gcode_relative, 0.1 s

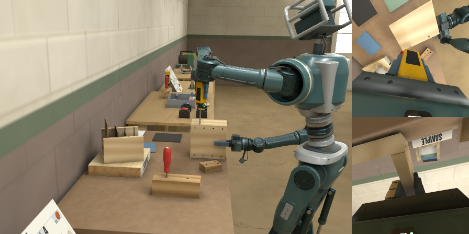R 454 92 88, 82 58 2, -58 82 1, 18. L 524 143 330, 1 0 -100, -100 6 -1, 42. Base. Camera -551 1544 680, 64 -72 -25, -75 -67 1

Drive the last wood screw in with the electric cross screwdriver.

T1 G91 G1 X0.0 Y0.0 Z0.0 A0.0 B0.0 C0.0 S0.0
T2 G91 G1 X-13.0 Y11.7 Z3.1 A-0.1 B0.2 C-0.2 S32.0
